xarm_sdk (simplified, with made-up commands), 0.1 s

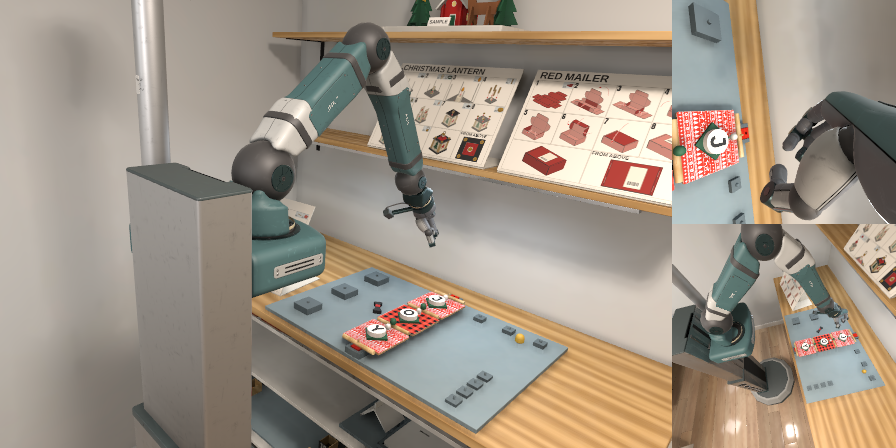R 640 -7 1119, 19 -40 -90, 84 54 -6, 10, tips 17 29 106, 17 65 108, 6 43 74. Base. Camera -484 -718 1582, 68 66 -30, 71 -70 5
arm.set_servo_cartesian([640.3, -7.0, 1118.9, -176.2, 26.0, 124.2])
arm.set_gripper_position(88)
arm.move_thumb(17.0, 29.1, 106.3)
arm.move_index(17.5, 65.0, 107.9)
arm.move_middle(6.1, 43.3, 73.7)
base.move(0.0, 0.0, 0.0)

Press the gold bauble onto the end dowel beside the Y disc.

arm.set_servo_cartesian([660.5, -58.1, 1123.2, -176.2, 26.1, 119.3])
arm.set_gripper_position(180)
arm.move_thumb(17.0, 22.3, 108.3)
arm.move_index(16.5, 71.8, 107.9)
arm.move_middle(6.1, 43.5, 73.7)
